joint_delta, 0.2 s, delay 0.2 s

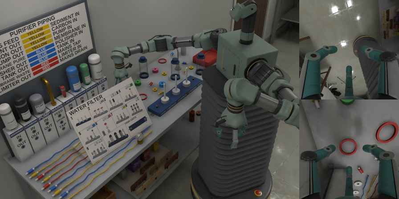R joints 70 46 -64 54 -144 111 60, 585 -460 865, -1 1 -100, 0 100 1, 78, tips 0 -47 146, 40 24 147, -40 24 147. L joints 133 79 -106 115 -126 141 -67, 346 433 1121, 1 0 -100, 64 -77 1, 69, tips 0 43 147, 37 -21 147, -37 -21 147. Torso joints 369. Base. Camera 888 1199 2017, -22 -77 -60, -95 32 -6

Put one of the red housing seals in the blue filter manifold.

R493496504495500488504501t500500500i500500500m500500500 L500500500499500500500501t500500500i500500500m500500500 B500500500
